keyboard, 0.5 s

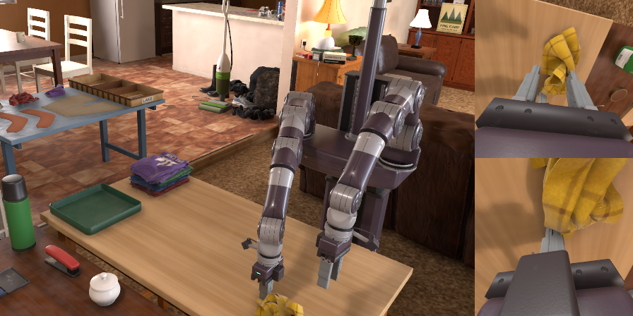R 124 898 1052, 0 100 0, -59 0 -81, 0. L 270 747 947, -8 99 -11, -61 -14 -78, 47. Base. Camera 1711, 2 40 91, 100 -5 0

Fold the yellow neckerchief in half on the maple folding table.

R> r6 s1 z5
